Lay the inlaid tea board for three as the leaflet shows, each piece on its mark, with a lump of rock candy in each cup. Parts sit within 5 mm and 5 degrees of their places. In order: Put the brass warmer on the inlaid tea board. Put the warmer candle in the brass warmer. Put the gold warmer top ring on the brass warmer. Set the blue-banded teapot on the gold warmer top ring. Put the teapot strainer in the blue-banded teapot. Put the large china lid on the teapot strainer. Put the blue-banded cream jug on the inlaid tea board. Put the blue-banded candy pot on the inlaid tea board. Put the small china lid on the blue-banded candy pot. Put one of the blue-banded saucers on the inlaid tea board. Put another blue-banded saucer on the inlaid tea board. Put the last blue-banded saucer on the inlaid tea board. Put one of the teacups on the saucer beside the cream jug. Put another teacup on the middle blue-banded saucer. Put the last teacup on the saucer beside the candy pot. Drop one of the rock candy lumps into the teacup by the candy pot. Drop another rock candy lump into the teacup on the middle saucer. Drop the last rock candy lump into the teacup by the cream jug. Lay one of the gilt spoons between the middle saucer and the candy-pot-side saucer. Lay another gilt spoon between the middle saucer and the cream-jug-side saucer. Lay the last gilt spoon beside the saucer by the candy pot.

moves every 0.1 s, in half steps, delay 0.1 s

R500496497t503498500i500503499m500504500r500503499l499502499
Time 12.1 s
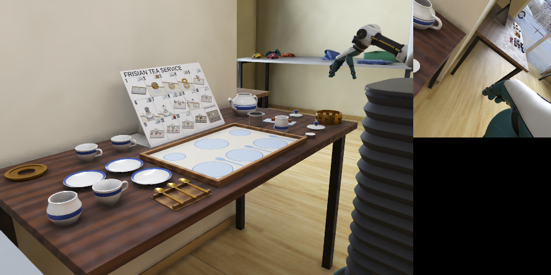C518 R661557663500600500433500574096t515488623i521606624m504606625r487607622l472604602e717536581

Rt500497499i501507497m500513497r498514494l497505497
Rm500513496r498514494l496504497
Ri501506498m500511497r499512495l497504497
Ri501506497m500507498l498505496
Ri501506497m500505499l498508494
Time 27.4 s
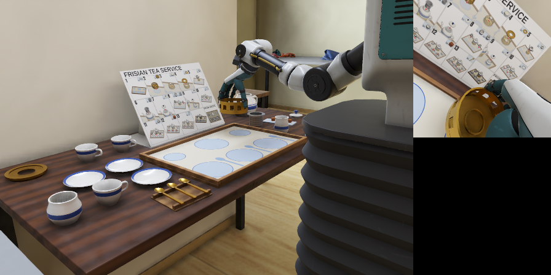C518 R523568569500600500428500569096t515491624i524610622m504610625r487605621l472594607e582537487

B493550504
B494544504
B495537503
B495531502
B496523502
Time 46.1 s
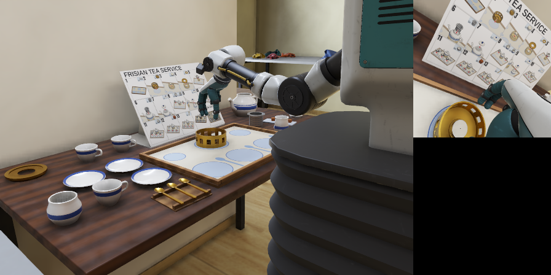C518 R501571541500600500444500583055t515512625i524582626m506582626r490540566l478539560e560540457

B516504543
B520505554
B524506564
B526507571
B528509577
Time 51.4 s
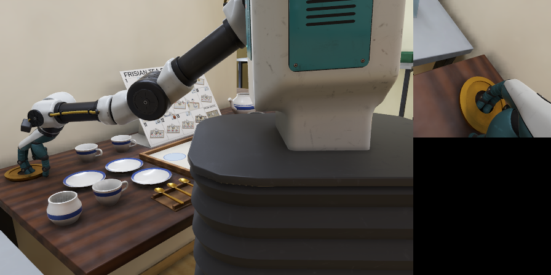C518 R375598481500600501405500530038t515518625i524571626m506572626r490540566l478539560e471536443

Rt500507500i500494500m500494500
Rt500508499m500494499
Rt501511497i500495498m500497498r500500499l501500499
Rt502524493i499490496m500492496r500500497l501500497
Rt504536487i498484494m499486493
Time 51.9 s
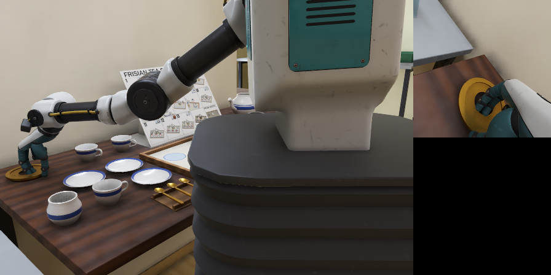C518 R375598480500600501405500530030t515521625i524566626m506566626r490541566l479539560e471536443

Rt504538486i497482494m499484493r500500497l501500497
Rr500500497l501500497
hold
R501488499r499500497l500500498
R501474499r499500497l500500498
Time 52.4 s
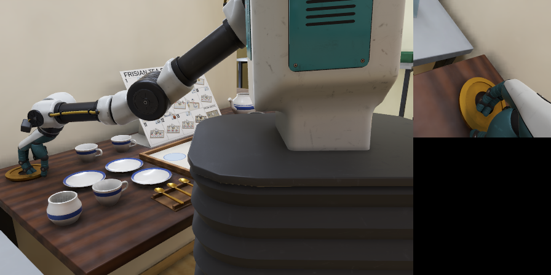C518 R375598480500600501405500530027t514524624i523566625m507565625r491540561l480539555e471536443

R501450499
R501428499500502500500t505535487r500501497l500501498
R504408499500506500500
R504394502500508500500
R507392504500508500500r500501499l500501499
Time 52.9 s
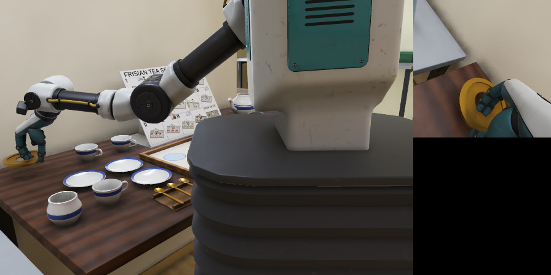C518 R375584481500600501405500532027t515524624i522566625m507566625r490541557l479540552e473538444

R508396509500506500500
R514412514500506500500
R519430523500506500500r500501499l500501499
R521454522
R512476513
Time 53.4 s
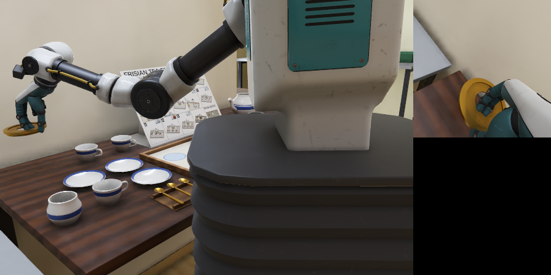C518 R378564485500600501407500538027t515524624i522566625m507566625r490542556l478542551e472536447

hold
hold
R503494497
R503494497501500501500
hold
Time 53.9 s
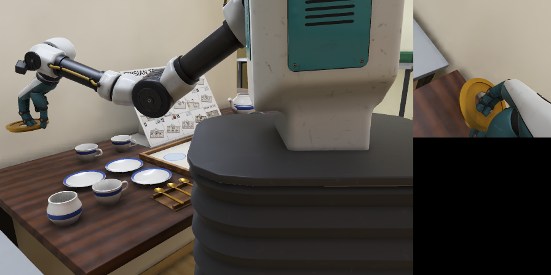C518 R379563485501600500407500538027t515524624i522566625m507566625r490542556l478542551e473536449

hold
B495499497
B485496491
B473494485
B463491479
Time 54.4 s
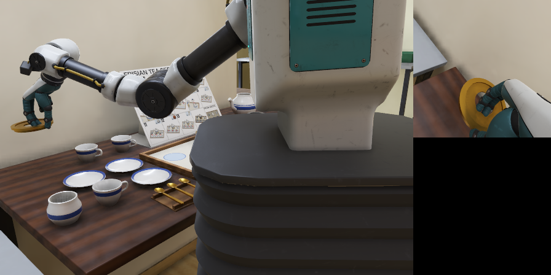C518 R383563488501600501408500539027t515524624i522566625m507566625r490542556l478542551e476536450

Rt503535487r499501500 B453489473
B445487468
B439487464
B434486461
R502494496 B431486460
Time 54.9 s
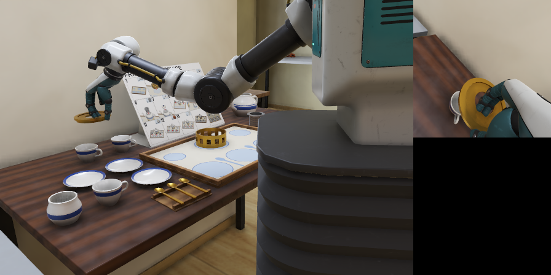C518 R424563509500600501413500549026t514524624i522566625m507566625r490543556l478542550e509537460

B430485460
B432485461
B435486462
B440487465
B446488468
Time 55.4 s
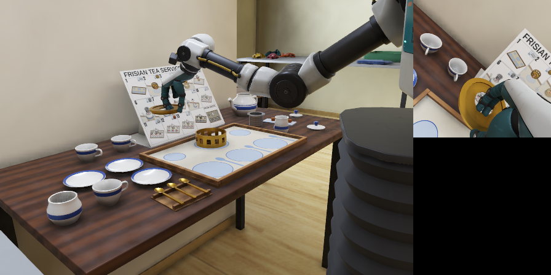C518 R478562528500600501420500560026t514524624i522566625m507566625r490543556l478542550e555536467

B455489473
B465492479
B475494485
B486497492
hold
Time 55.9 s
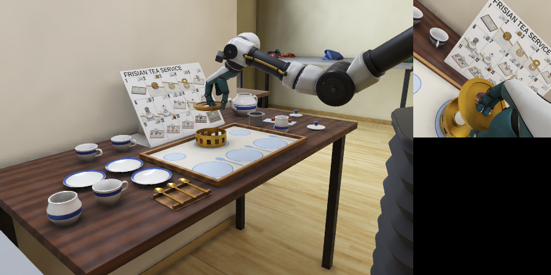C518 R510562535500600501425499567026t514524624i522566625m507566625r490543556l478542550e585536469

hold
hold
hold
hold
hold
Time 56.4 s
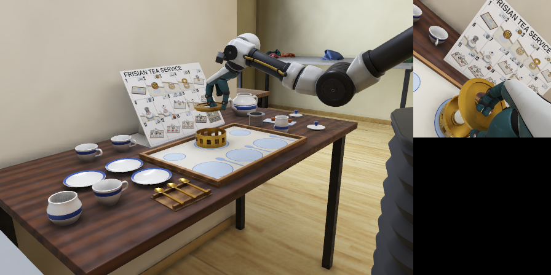C518 R510563535500600501425500567026t514524624i522566625m507566625r490543556l478542550e586536469

hold
hold
hold
hold
hold
R503518497
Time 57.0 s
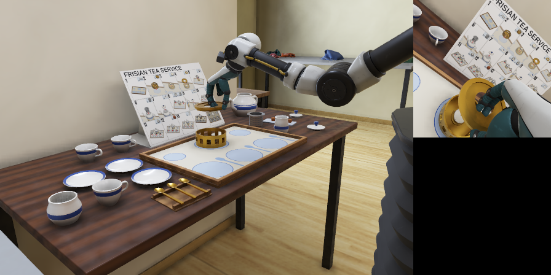C518 R510563535500600501425500567026t514524624i522566625m507566625r490543556l478542550e587536469

R501544499
R501570499
R500574500
R500570497
R500560497500500503500
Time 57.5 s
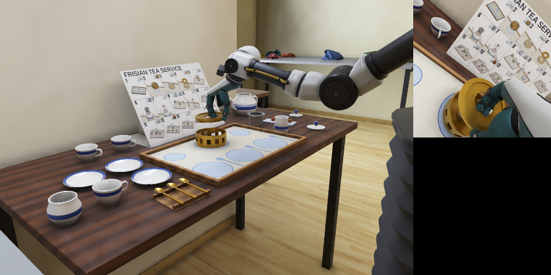C518 R510574536501600500425500567026t514524624i522566625m507566625r490543556l478542550e588538468

R500544497
R503532497
R503516497
hold
hold
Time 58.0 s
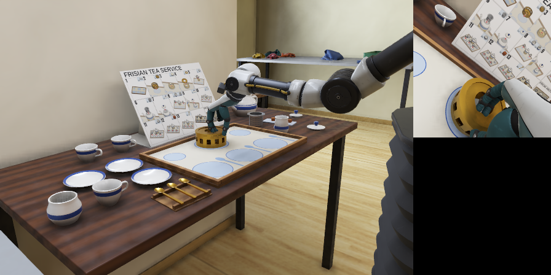C518 R510586536500600500425500567026t514524624i522566625m507566625r490543556l478542550e588540466

hold
Rt502518495i500490497m499492497
Rt500501500i500499500m500499500
Rt500498500i500502500m500502500
Rt500497500i499504500m500504500
Rt500492500i500510500m500510500r500499502l500499501
R500496497t501490500i500512500m500513500r501497503l501498505
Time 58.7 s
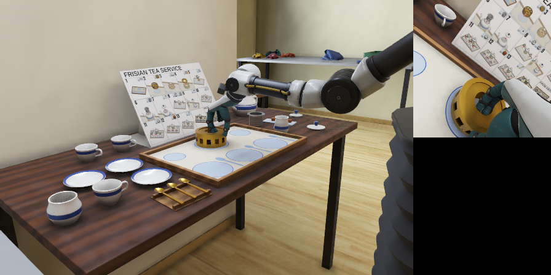C518 R510586536499600500425499567032t514521625i522569626m507568625r490543556l478542550e589540466

Rt501493500i501508500m500509500r500499505l500499504
Rt501498500r500499503l501498504
Rt500501500r500500502l501499504
Rr500500502l501499504
Rt500501500r500500502
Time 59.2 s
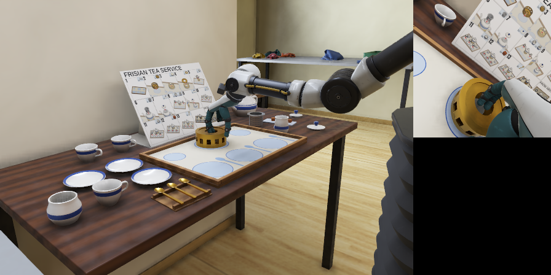C518 R510586536499600500425499567051t515513625i523579626m507580625r490541561l479539556e588540466

Rr500500502
Rr500500502l500500501
Rr500500502
Rr500500502
R503492497t500494500i500506500m500506500
R503470497t500482500i500518500m500518500
R501444499500498500500t500480500i500519500m500519500
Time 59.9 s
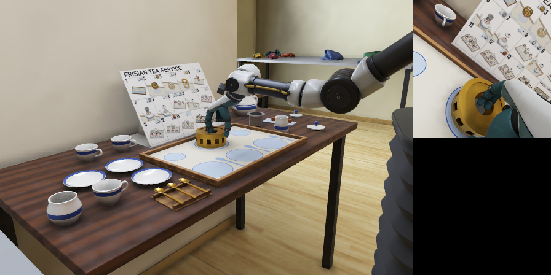C518 R510586536499600500425499567051t515514625i523579626m507580625r490541565l478539559e588540466

R499414499500494500500
R499396499499490499500i500505499
R496388501500488500500
R494392506500488500500
R488412511500490500500
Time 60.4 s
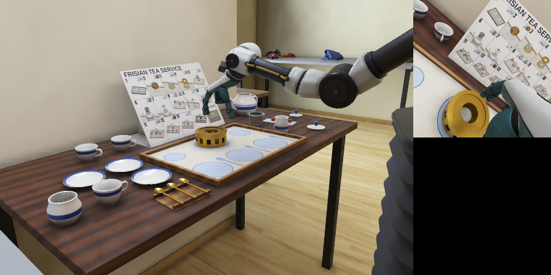C518 R510567536500600500422500563092t515493625i523600625m507600625r490541565l479539559e587536469

R484430515499492499500
R488460511
R496480504500498500500
hold
hold
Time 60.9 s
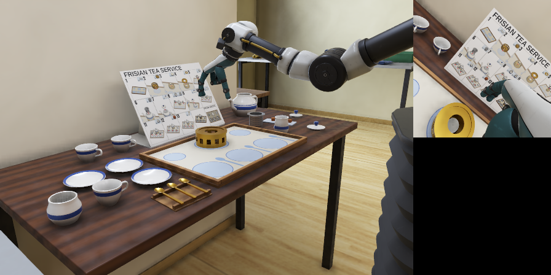C518 R507554539500600499419500558092t515493625i523600625m507600625r490541565l479539559e582527473

B501498500
B503492498
B507483496
B511473493
R501500504500500500500 B515463491
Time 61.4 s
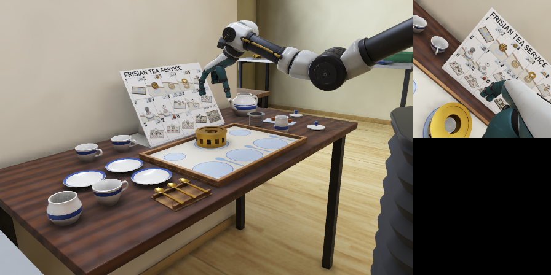C518 R507553541500600500419500558092t515493625i523600625m507600625r490541565l479539559e583527477

R501500504 B517455489
B520448488
B522442486
B524438485
B526434484
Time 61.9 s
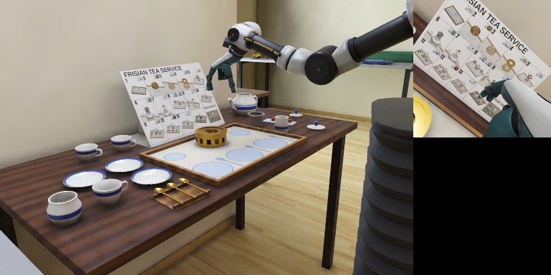C518 R514554569500600500421500561092t515493625i523600625m507600625r490541565l479539559e588527503

B527432484
B526431484
B526433484
B525435484
B523440485
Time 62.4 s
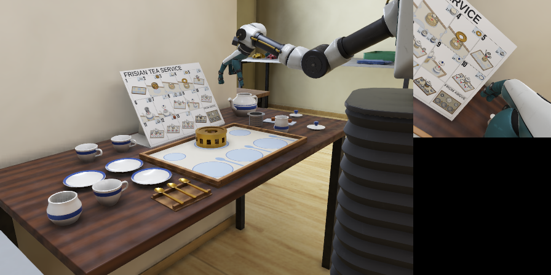C518 R527554615500600500425500566092t515493625i523600625m507600625r490541565l479539559e596527542

B521444487
B519451489
B516459490
B513468492
B510476494
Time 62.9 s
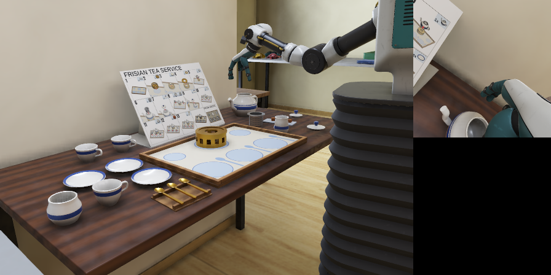C518 R538554646500600500428500569092t515493625i523600625m507600625r490541565l479539559e604528571

B506487497
hold
hold
hold
hold
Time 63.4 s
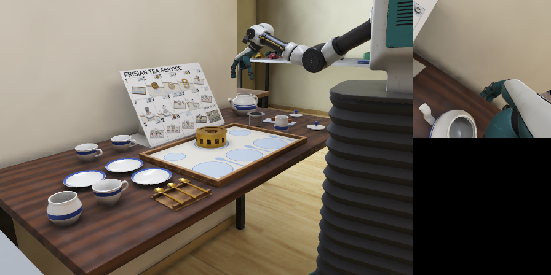C518 R541553656500600500429500570092t515493625i523600625m507600625r490541565l479539559e606528579

hold
hold
hold
hold
hold
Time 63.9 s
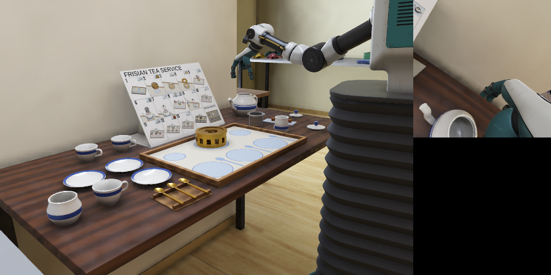C518 R542554656500600500429500570092t515493625i523600625m507600625r490541565l479539559e606527579

hold
hold
R504518499
R508538503
R513562505500502500500
